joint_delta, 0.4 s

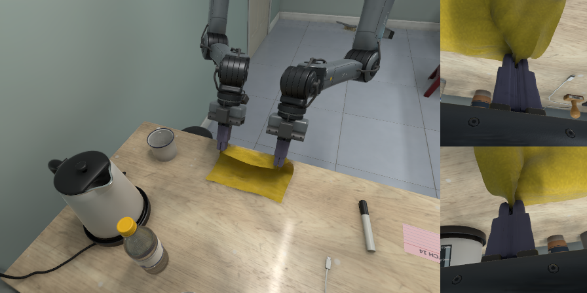R joints 22 4 -37 93 22 -84 15, 579 -57 906, 50 0 -87, 0 100 0, 2. L joints 17 6 -28 98 15 -84 14, 580 111 905, 50 1 -87, 0 100 1, 2. Torso joints 461. Base. Camera 998 156 1418, -59 -31 -74, -40 92 -7

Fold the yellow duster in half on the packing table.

R513457554399461575476503 L528467523397486564493503 B500500500
